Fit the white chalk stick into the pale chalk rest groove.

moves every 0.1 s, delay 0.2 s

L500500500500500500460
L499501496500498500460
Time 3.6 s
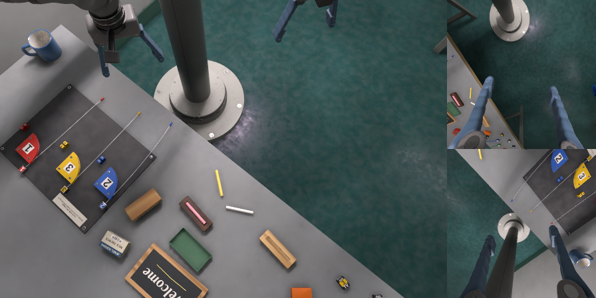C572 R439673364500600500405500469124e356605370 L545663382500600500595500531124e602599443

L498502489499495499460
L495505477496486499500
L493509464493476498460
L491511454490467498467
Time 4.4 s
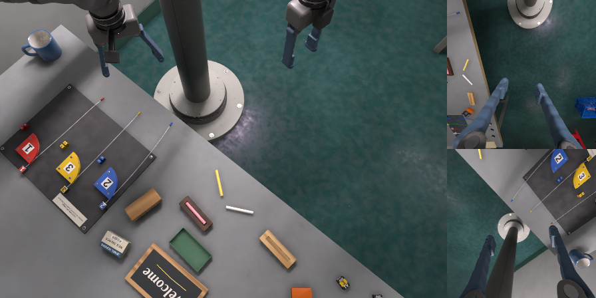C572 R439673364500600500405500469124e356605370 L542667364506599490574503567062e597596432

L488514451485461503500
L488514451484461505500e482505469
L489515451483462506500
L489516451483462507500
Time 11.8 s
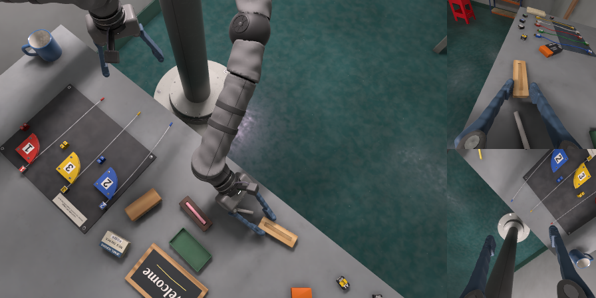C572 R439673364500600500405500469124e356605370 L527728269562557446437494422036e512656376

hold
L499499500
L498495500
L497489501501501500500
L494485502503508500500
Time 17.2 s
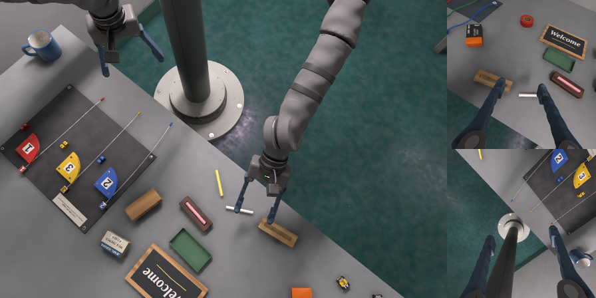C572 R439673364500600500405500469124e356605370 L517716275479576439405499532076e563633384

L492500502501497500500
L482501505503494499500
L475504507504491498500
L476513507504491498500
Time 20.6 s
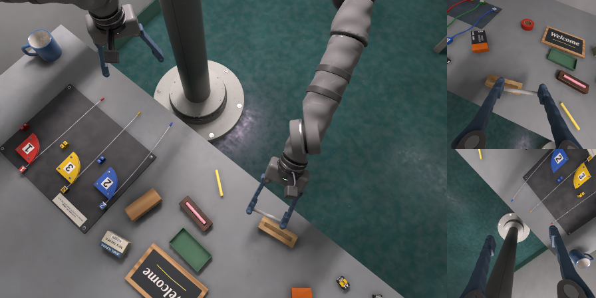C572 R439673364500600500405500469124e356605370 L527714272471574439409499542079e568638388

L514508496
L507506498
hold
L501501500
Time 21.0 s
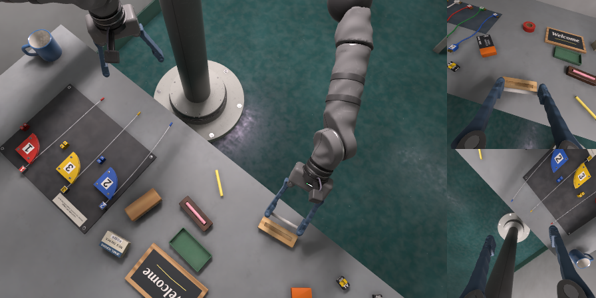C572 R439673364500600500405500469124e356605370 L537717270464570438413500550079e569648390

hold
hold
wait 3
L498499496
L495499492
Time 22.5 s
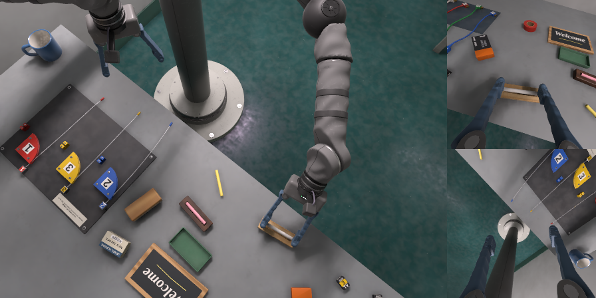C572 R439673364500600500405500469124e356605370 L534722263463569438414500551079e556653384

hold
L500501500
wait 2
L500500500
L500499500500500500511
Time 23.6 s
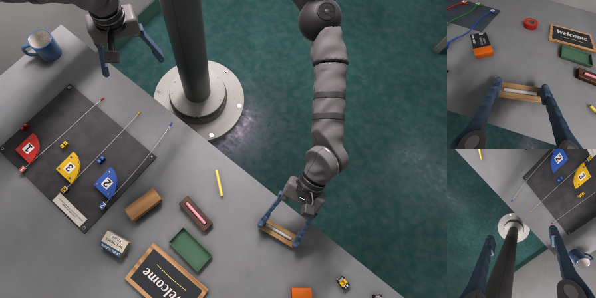C572 R439673364500600500405500469124e356605370 L534725263464569438414500551090e553655383

L500490501
L500476501
L500463503500500499534
L500451507
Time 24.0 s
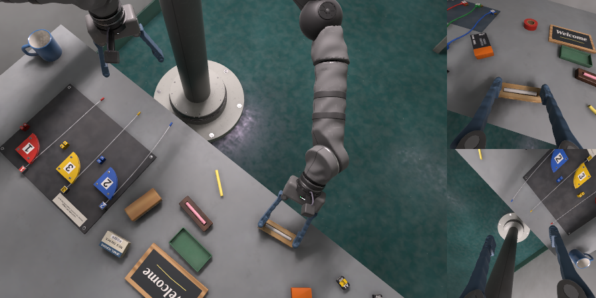C572 R439673364500600500405500469124e356605370 L534724263464569438414500551090e555654384

L500448512
L500452516
L499460517
L498474515501501501500
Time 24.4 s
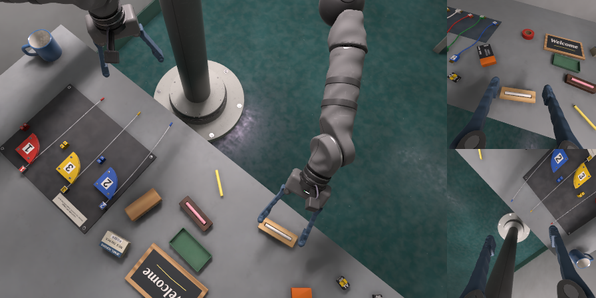C572 R439673364500600500405500469124e356605370 L534709265465569437414501550113e565644387

L499485510
L499494505
hold
hold
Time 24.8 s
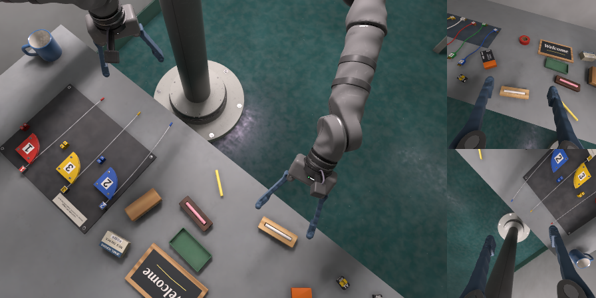C572 R439673364500600500405500469124e356605370 L533698270464569438414501551124e573636391

hold
hold
hold
hold
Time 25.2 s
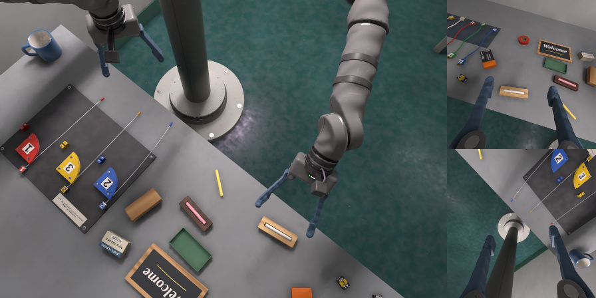C572 R439673364500600500405500469124e356605370 L533698270464569438414500551124e573635391

hold
hold
hold
hold
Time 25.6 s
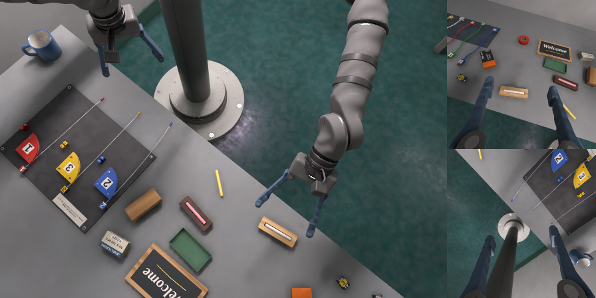C572 R439673364500600500405500469124e356605370 L533698270463569438414500551124e573635391

hold
hold
hold
hold
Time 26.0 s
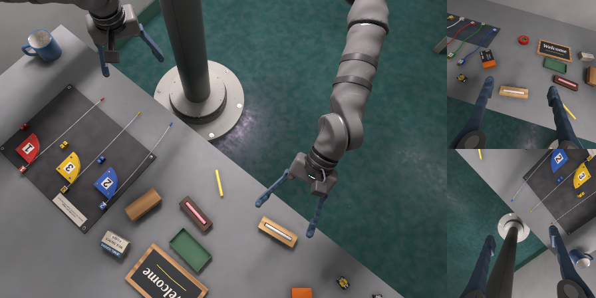C572 R439673364500600500405500469124e356605370 L533698270463569438414500551124e573635391

done
